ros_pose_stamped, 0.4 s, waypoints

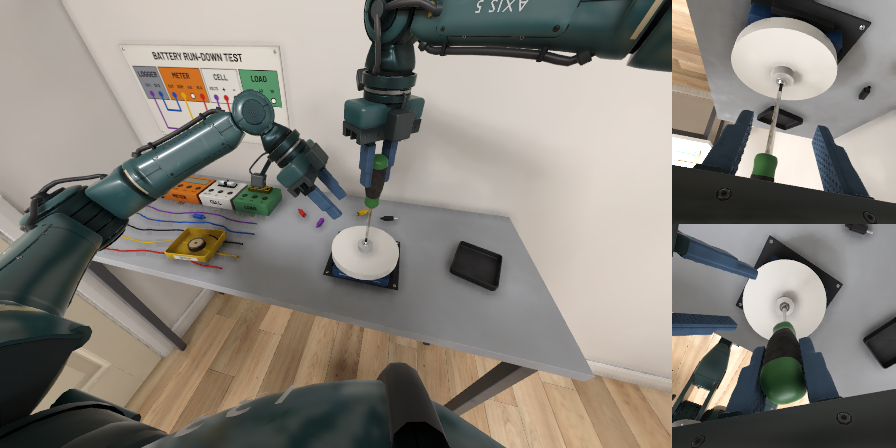R 468 41 1052, 1 2 -100, 69 -72 0, 29. L 471 110 983, 6 -65 -76, 100 8 2, 56. Base. Camera 111 21 1242, 74 19 -65, 25 -97 0
right_pose: {position: {x: 0.4679, y: 0.0412, z: 1.0517}, orientation: {x: -0.928, y: -0.374, z: -0.007, w: 0.005}}
right_gripper: {position: 0.0288}
left_pose: {position: {x: 0.4706, y: 0.1099, z: 0.9829}, orientation: {x: 0.638, y: 0.687, z: -0.230, w: 0.260}}
left_gripper: {position: 0.0558}
base: {forward: 0.0000, left: 0.0000, turn_left: 0.000}

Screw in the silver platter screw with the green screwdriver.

right_pose: {position: {x: 0.4658, y: 0.0427, z: 1.0456}, orientation: {x: -0.993, y: 0.118, z: 0.004, w: -0.001}}
right_gripper: {position: 0.0000}
left_pose: {position: {x: 0.4710, y: 0.1099, z: 0.9826}, orientation: {x: 0.638, y: 0.687, z: -0.230, w: 0.260}}
base: {forward: -0.0004, left: 0.0000, turn_left: 0.000}
